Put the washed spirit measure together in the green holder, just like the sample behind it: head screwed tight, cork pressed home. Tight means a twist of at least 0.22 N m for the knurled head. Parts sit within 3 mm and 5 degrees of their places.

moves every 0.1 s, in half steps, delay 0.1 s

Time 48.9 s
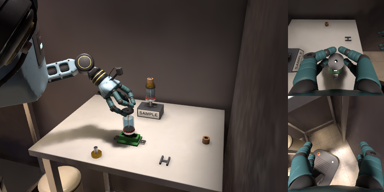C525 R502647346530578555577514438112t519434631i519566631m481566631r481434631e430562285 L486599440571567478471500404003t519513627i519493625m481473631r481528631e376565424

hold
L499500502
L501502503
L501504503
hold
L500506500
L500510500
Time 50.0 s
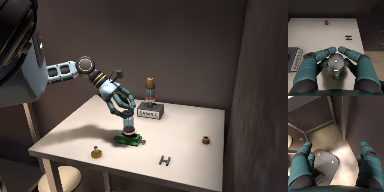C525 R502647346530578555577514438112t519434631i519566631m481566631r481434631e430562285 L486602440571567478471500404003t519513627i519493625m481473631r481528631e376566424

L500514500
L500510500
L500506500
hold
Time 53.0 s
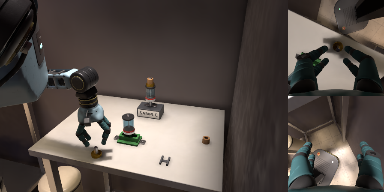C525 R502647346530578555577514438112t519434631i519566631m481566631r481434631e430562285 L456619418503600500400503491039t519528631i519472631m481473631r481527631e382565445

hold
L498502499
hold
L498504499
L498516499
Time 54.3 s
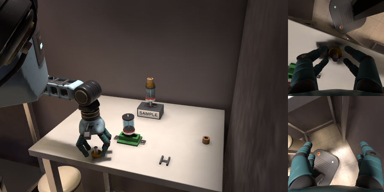C525 R502647346530578555577514438112t519434631i519566631m481566631r481434631e430562285 L456630418500600500400500495040t519528631i519472631m481472631r481528631e385566445

Lt500488500i500512500m500512500r500488500
Lt500497499i500505499m500505499r500495499
Lt500492496i500515494m500515494r500485494
Lt500485493i500524488m500525488r500475488
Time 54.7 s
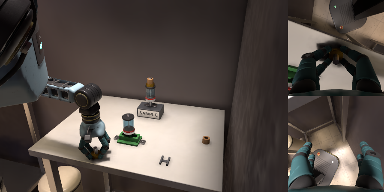C525 R502647346530578555577514438112t519434631i519566631m481566631r481434631e430562285 L456632418500600500400500495019t519517631i519482631m481481631r481519631e385566444

Lt500482492i500527485m500528485r500472485
Lt500485493i500525487m500525487
hold
L500492500500492500500
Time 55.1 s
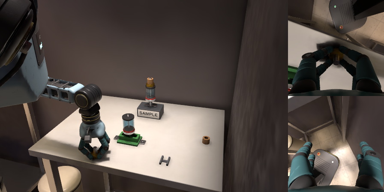C525 R502647346530578555577514438112t519434631i519566631m481566631r481434631e430562285 L455633418500600500400500495012t519514629i519486629m481486629r481516629e385567444

L500474500500476500500
L502448501500450500500
L505424504500424500500
L513410512500404500500
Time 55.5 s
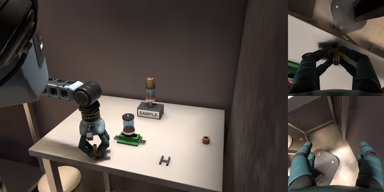C525 R502647346530578555577514438112t519434631i519566631m481566631r481434631e430562285 L456629418500600500401500483012t519514628i519486629m481486629r481515629e384567442

L526404521500390500500
L544404535500380500500
L560408548502376501500
L568420551501384503500e589534434
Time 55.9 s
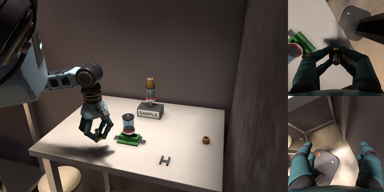C525 R502647346530578555577514438112t519434631i519566631m481566631r481434631e430562285 L458616420501600499422500438012t519514628i519486629m481486629r481515629e384569431

L564438545500404500500e587520541
L555454541500422500500e576498627
L546464542502432501500e566480658
L544468546499426502500e566472632
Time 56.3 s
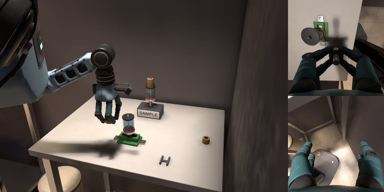C525 R503647345530578555577514438112t519434631i519566631m481566631r481434631e430562285 L470602428501600500478500402012t519514628i519486629m481486629r481515629e398573433

L552468547499410502500e568470598
L558476545498394499500e563478562
L553490539500386500500e548492521
L538510528500388500500e527506487
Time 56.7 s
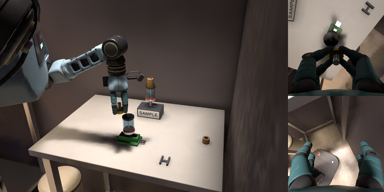C525 R502647346530578555577514438112t519434631i519566631m481566631r481434631e430562285 L478598436500600500527500404012t519514628i519486629m481486629r481515629e409569451

L521526517500398500500e508514464
L510530508501420498500e498516462
L503522503501450498500
hold
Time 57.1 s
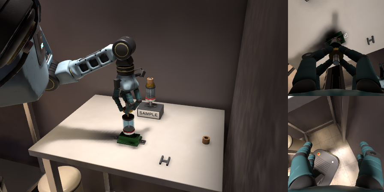C525 R503647346530578555577514438112t519434631i519566631m481566631r481434631e430562285 L484601440500600499576500435012t519514628i519486629m481486629r481515629e412571448

hold
hold
L498500499
hold
hold
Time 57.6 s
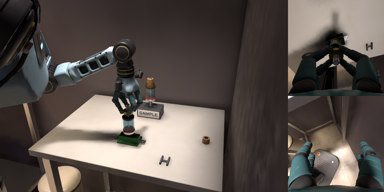C525 R503647346530578555577514438112t519434631i519566631m481566631r481434631e430562285 L484602440500600500582500443012t519514628i519486629m481486629r481515629e412571446

L496498499
hold
Lt499487495i501524487m501524487r501473486
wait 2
L497502501
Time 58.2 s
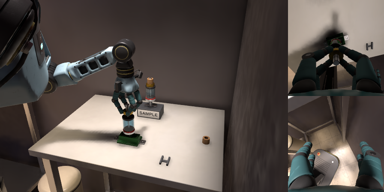C525 R503647346530578555577514438112t519434631i519566631m481566631r481434631e430562285 L484602440500600500582500443012t519514629i519486629m481486629r481515629e411571446

L497504503
L497504503i501524487m501524487r501473486
L497504501i501524487m501524487r501473486
L498506499i501524487m501524487r501473486
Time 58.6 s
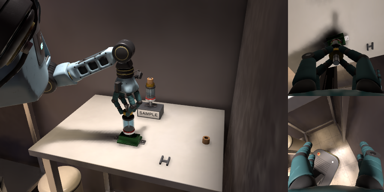C525 R503647346530578555577514438112t519434631i519566631m481566631r481434631e430562285 L483603441500600500582500443012t519514629i519486629m481486629r481515629e411571446

L498510499i501524487m501524487r501473486
L498512499i501524487m501524487r501473486
L498510499i501524487m501524487r501473486
L498506499i501524487m501524487r501473486
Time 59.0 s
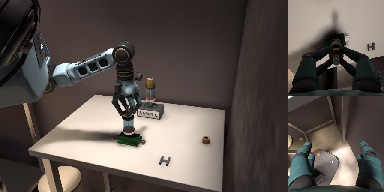C525 R503647346530578555577514438112t519434631i519566631m481566631r481434631e430562285 L483604441500600500582500443012t519514629i519486629m481486629r481515629e411571446

Li501524487m501524487r501473486
Li501524487m501524487r501473486
Li502524487m502524487r501473485
Li502524487m502524487r502473485
Li502524487m502524487r502473485
L497502501500526500500i502524487m502524487r502473485
L497502501500570500500i502524487m502524487r502473485
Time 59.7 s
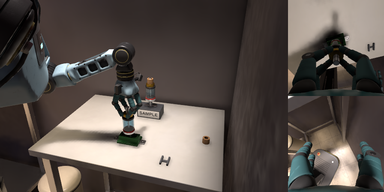C525 R503647346530578555577514438112t519434631i519566631m481566631r481434631e430562285 L483605440500600500582500443012t519514629i519486629m481486629r481515629e410571446

L497502501500612500500i502524487m502524488r502473486
L497502501500636500500i502524487m502524488r502473486e504464575
L497502501500646500500i502524487m502524487r502473485
L497502501500648500500i502524487m502524487r502473485
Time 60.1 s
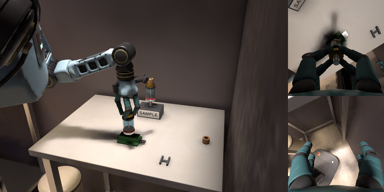C525 R503647346530578555577514438112t519434631i519566631m481566631r481434631e430562285 L484605440500600500544500410012t519514629i519486629m481486629r481515629e411568454

L496502500500648500500i502524487m502523488r502473486
L496502500500648500500i502524487m502523487r502473485
L496502500499648502500i502524487m502524487r502473485
L497502501499648502500i502524487m502524487r502473485
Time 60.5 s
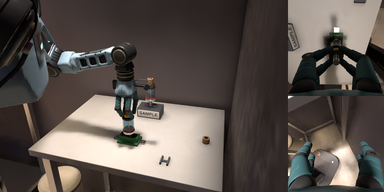C525 R503647346530578555577514438112t519434631i519566631m481566631r481434631e430562285 L484605440500600501462501407012t519514629i519486629m481486629r481515629e412561465

L497502501499650502500i502524487m502523487r502473485
L497502501497650501500t498487494i502524487m502523487r502473485
L496502500500648500500i502524487m502524487r502473485
L496502500500648500500i502524487m502524487r502473485
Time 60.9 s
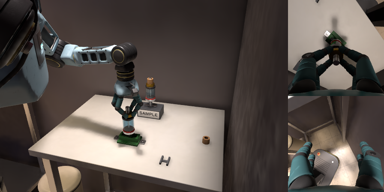C525 R503647346530578555577514438112t519434631i519566631m481566631r481434631e430562285 L484605440500600500405500468012t519514629i519486629m481486629r481515629e414555472

L496502499500648500500i502524487m502524487r502474486
L496502500499648502500i502524487m502524487r502474486
L497502501499648502500i502524487m502524487r502474486
L497502501499648502500i502524487m502524487r502474486
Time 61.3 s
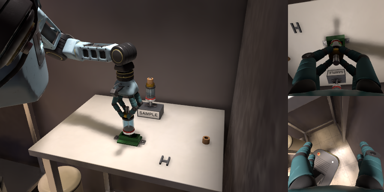C525 R503647346530578555577514438112t519434631i519566631m481566631r481434631e430562285 L483605440501600500413500549012t519514629i519486629m481486629r481515629e416549477

L498502499500648500500i502524487m502524487r502474486
L496502499500648500500i502524487m502524488r502474486
L496502499500648500500i502524487m502524488r502474486
L496502500500648500500i502524487m502524487r502474486
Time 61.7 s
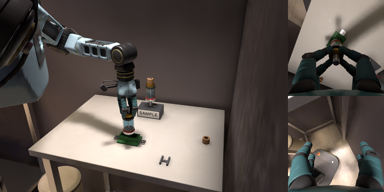C525 R503647346530578555577514438112t519434631i519566631m481566631r481434631e430562285 L484605440500600500480500598012t519514629i519486629m481486629r481515629e418545480

L496502500500648500500i502524487m502524487r502474486
L496502500502648501500i502524487m502524487r502474486
L496502499502648501500i502524488m502524488r502474486
L498502499500648500500i502524488m502524488r502474486
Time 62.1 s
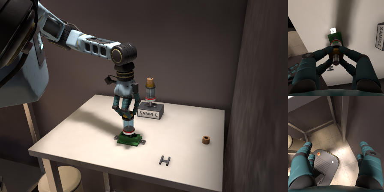C525 R503647346530578555577514438112t519434631i519566631m481566631r481434631e430562285 L483605440500600500552500586012t518514629i519486629m481486629r481515629e420541482

L497502501500622500500t500493498i501513495m501513495r501486494
L496502500500580500500t500499500i500500499m500500499r500500499
L496502499500512500500t500502500i500498500m500498500r500502500
L496502499500442500500t500504500i500496500m500496500r500503500
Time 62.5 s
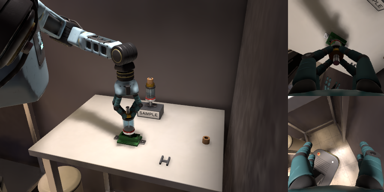C525 R503647346530578555577514438112t519434631i519566631m481566631r481434631e430562285 L483605440500600500598500520013t519515629i519485629m481485629r481517629e421538483

L498502499500388500500t500508501i500491501m500491501r500507501
L498500499500358500500t499510501i500489501m500489501r500510501
L498498499500348500500t499509501i500492501r500510501
L498498499500346500500t500504501m500495501r500505501
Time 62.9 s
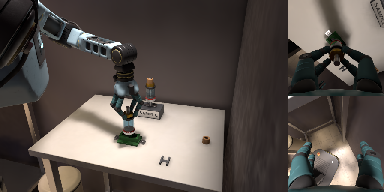C525 R503647346530578555577514438112t519434631i519566631m481566631r481434631e430562285 L483605440500600500578500562029t519523630i519478630m481478630r481523630e420540482

L498498499500346500500i500498501r500501501
L499498497500346500500
L499498497500346500500e492520488
L498500499500346500500
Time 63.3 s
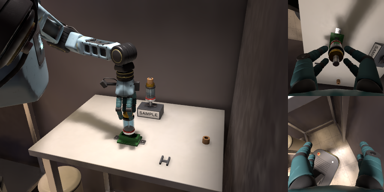C525 R503647346530578555577514438112t519434631i519566631m481566631r481434631e430562285 L483605441500600500512500599037t519527631i519473631m481473631r481528631e418544480

L498500499500346500500
L498500499500348500500
L498498499500348500500
L498498499500348500500
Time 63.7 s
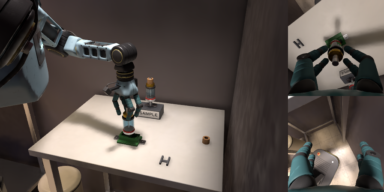C525 R503647346530578555577514438112t519434631i519566631m481566631r481434631e430562285 L483605440500600500423500564038t519527631i519473631m481473631r481527631e417548478

L498498499500346500500
L498500499500346500500
L499500497500346500500
L498500499502346501500
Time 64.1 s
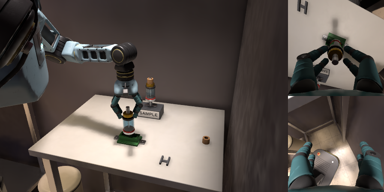C525 R503647346530578555577514438112t519434631i519566631m481566631r481434631e430562285 L483605440500600499402500481038t519527631i519473631m481473631r481527631e414553473

L498498499502346501500
L498498499502346501500
L498498499501348498500
L496500499503348499500
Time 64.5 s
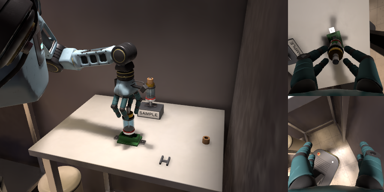C525 R503647346530578555577514438112t519434631i519566631m481566631r481434631e430562285 L483605440500600499453499412038t519527631i519473631m481473631r481527631e412560466

L496500499502348501500
L497500497502346501500e493538431
L499498497502346501500
L499498497502346501500
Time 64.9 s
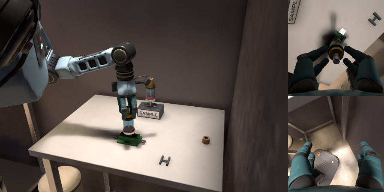C525 R503647346530578555577514438112t519434631i519566631m481566631r481434631e430562285 L483605440500600499538499408038t519527631i519473631m481473631r481527631e410567456

L498500499502372501500t500488500i500512500m500512500r500488500
L498500499502418501500
L498500499503460499500t500490500i500511500m500511500r500489500
Lt500499499i500505498m500504498r500495498
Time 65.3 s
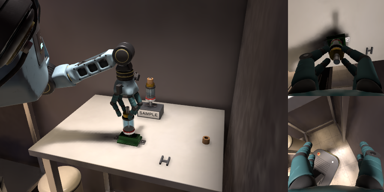C525 R503647346530578555577514438112t519434631i519566631m481566631r481434631e430562285 L483605440500600499589500455027t519521631i519478631m481477631r481522631e410572444

Lt500493496i500514493m500513494r500486493
L500500500500500500500t500490494i500517491m500517491r500482490
L500498500m500515493r500483492
Li500515493m500513494
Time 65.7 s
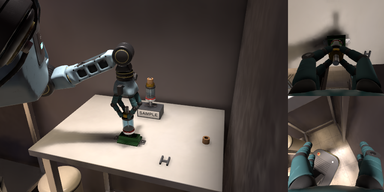C525 R503647346530578555577514438112t519434631i519566631m481566631r481434631e430562285 L483605440500600500593500465015t519516630i519484630m481485630r481516630e410572442

Lt499493497
hold
hold
L498496499
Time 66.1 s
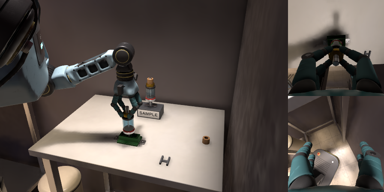C525 R503647346530578555577514438112t519434631i519566631m481566631r481434631e430562285 L483605440500600500593500464014t519515629i519485629m481485629r481516630e410572443

hold
hold
hold
L500498500500548500500e501488535
L500498500500598500500
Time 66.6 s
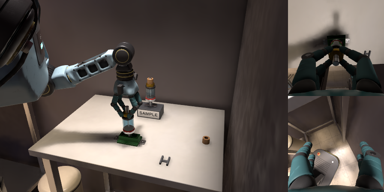C525 R503647346530578555577514438112t519434631i519566631m481566631r481434631e430562285 L483605440500600500593500463014t519515629i519485629m481485629r481516630e410572442

L498498499500636500500
L497498501500648500500t500491496i500518492m500516493r500481491
L497498501498652499500t500489495i500520490m500519491r500478489
L498498499498652499500t500487494i500523488m500521489r500476487e508456577
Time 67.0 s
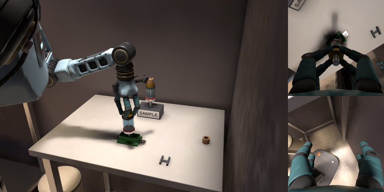C525 R503647346530578555577514438112t519434631i519566631m481566631r481434631e430561285 L483605440500600501544501410014t519515629i519485629m481485629r481515630e411568453

L498498499498652499500
L498498499498654499500t499488495r500476487
L498498499499654502500m500520490
L498498499499654502500
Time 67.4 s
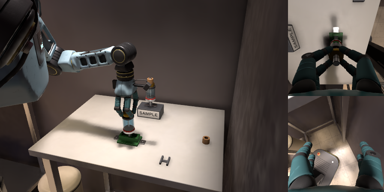C525 R503647346530578555577514438112t519434631i519566631m481566631r481434631e430562285 L483605440500600500459501409013t519514628i519485629m481486628r481515629e412561465

L496498499499652502500
L498498499498652499500
L498498499498652499500
L498498499498652499500
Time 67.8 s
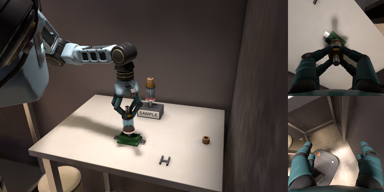C525 R503647346530578555577514438112t519434631i519566631m481566631r481434631e430562285 L483605440500600501404500474013t519515628i519485629m481486628r481515629e414555472

L496498499499652502500
L498498499499652502500
L498496499500652500500
L498496499500652500500
